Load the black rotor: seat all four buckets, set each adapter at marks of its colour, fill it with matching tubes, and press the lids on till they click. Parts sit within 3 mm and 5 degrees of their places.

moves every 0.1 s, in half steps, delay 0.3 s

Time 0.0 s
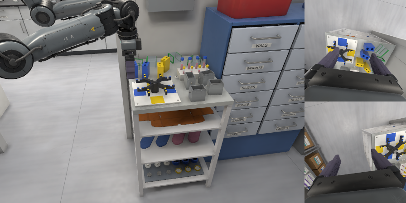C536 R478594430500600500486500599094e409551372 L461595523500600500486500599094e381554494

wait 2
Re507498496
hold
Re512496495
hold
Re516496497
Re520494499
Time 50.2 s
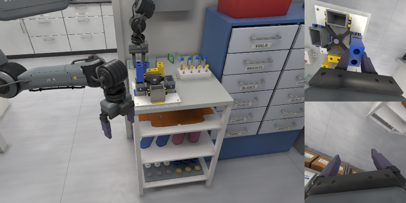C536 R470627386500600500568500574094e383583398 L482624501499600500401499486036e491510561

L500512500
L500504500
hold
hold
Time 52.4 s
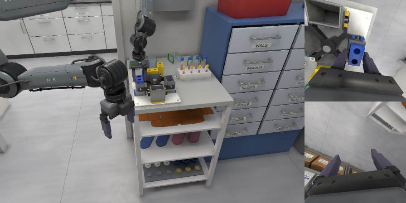C536 R470627386500600500568500574094e383583398 L482645501499600500401499486048e494523555

L509450563500512500500
L512476592500518500500e460422539
L514492609500520500500e455428536
L515500613500520500500
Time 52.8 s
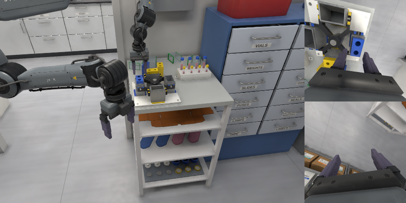C536 R470627386500600500568500574094e383583398 L483633504499600500401499488051e492513560

L515502616500520500500
L516508615500520500500
L516530605499520498500
L513552586499516498500
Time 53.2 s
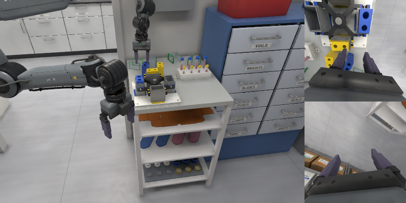C536 R470627386500600500568500574094e383583398 L486630527499600501400499502051e483497568

L506554553500510500500
L501542523
L501524507500502500500
hold
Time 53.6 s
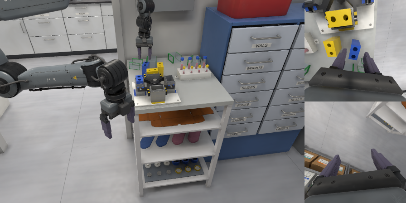C536 R470627386500600500568500574094e383583398 L489637550500600500401500517051e481494568

L500500500
hold
L500502500
L500514500
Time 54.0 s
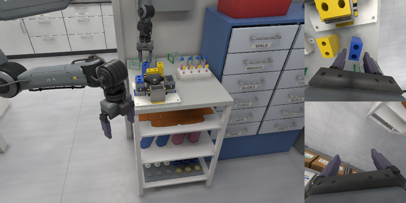C536 R470627386500600500568500574094e383583398 L489642553499600500402499519051e484498567

L500526500
L502532499
L502530499500500500460
L500518500500500500460
L498506501500500500460
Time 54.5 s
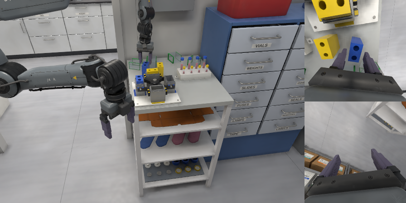C536 R470627386500600500568500574094e383583398 L489646553499600500402499519051e485501566

hold
hold
L500500500500500500463
L500496500
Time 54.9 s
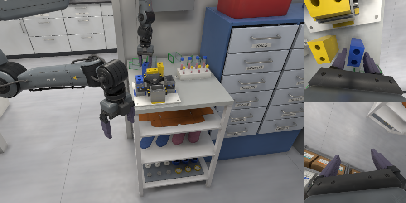C536 R470627386500600500568500574094e383583398 L489650553499600500402499519051e486505565

L502482499
L505462496
L514432483500496500500
L529404463500492500500e460428521
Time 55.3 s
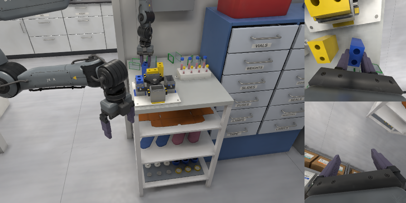C536 R470627386500600500568500574094e383583398 L489650553499600500402499519036e486505565

L546388443500488500500
L557384425500484500500
L563394417500482500500
L565416416500482500500
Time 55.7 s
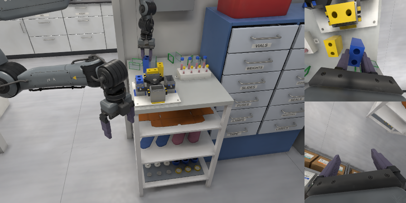C536 R470627386500600500568500574094e383583398 L492635549499600500401499516036e481493568

L564458414500482500500
L565500413500482500500
L565522413500482500500
L560528420500484500500
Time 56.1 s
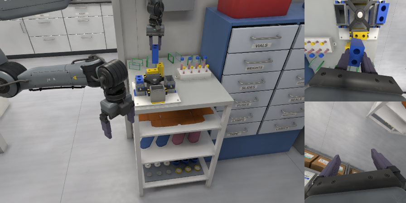C536 R470627386500600500568500574094e383583398 L506612532500600500400500503036e476486570

L546536437500488500500
L532544457500492500500
L517542477
L505536493500498497500
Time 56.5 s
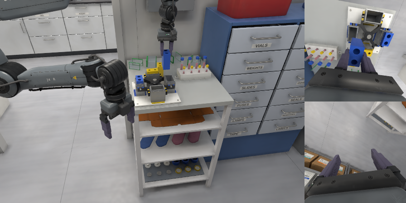C536 R470627386500600500568500574094e383583398 L520615513499600500401499490036e488502563

L500520500
L498506501500500500500
L501498502
hold
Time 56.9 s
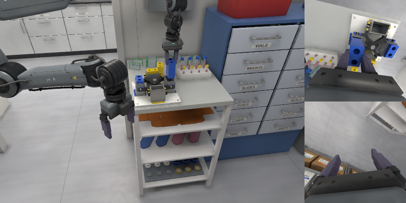C536 R470627386500600500568500574094e383583398 L524624507500600500401500486036e494512558

hold
hold
L500502500
L499508498498502501500
L499516498
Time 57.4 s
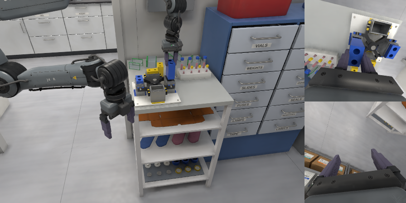C536 R470627386500600500568500574094e383583398 L524625507499600500401500486036e494512558

L500518500
L498512501
hold
hold
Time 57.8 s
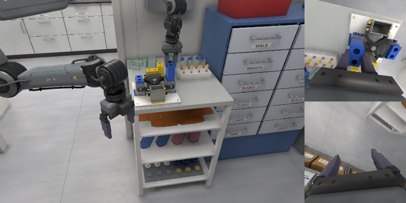C536 R470627386500600500568500574094e383583398 L524627507499600500401499486036e494513557

hold
L500508500
L500518500
L500534500
L500548500
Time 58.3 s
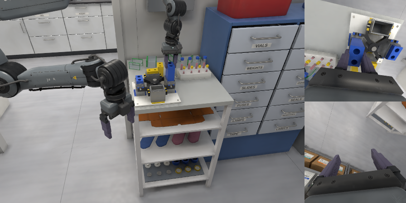C536 R470627386500600500568500574094e383583398 L524629507499600500401499486036e494514557

L502554499
L500552500500500500512
L500538500
L500522500
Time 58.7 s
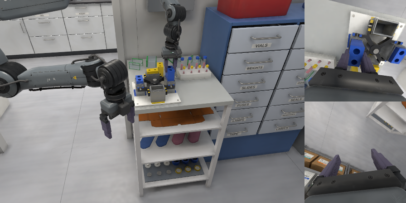C536 R470627386500600500568500574094e383583398 L524636507499600500401499486036e495518555

L500508500
hold
hold
L500500500
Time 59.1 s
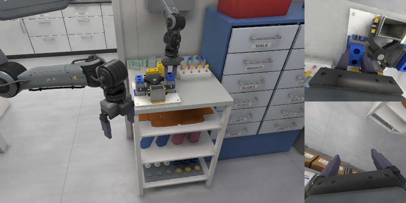C536 R470627386500600500568500574094e383583398 L524645507499600500401499486036e496524552

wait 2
L500480500
L500456503500500500503
L497436518
L490432537
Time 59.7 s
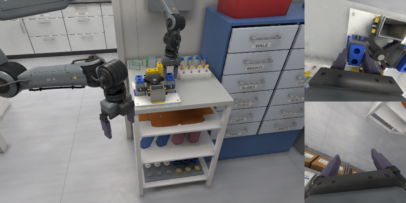C536 R470627386500600500568500574094e383583398 L524645507499600500401499486048e496524552

L482454571500504500500
L472480600500506500500
L465496616500506500500e465436533
L466504618500506500500
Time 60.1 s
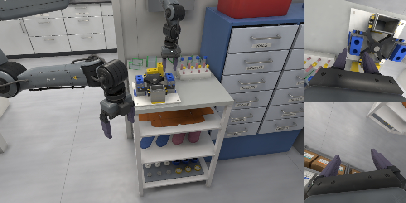C536 R470627386500600500568500574094e383583398 L523633511499600500401499486048e494514558

L470528607500506500500
L474550596500504500500
L482554560
L492546528500502500500
